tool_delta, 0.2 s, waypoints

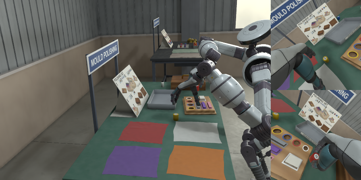R 421 621 1902, 1 100 1, -99 1 12, 27, tips 21 32 153, 30 81 155, 6 77 154. L 270 587 1490, 0 100 0, 91 0 -42, 119, tips 21 14 152, 30 -130 154, 6 -130 154. Base. Camera 733, -2 31 95, 100 6 0

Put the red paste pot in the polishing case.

R536519499499500500486t501511498i500492498m500498499 L500500499500500500500 B500500500
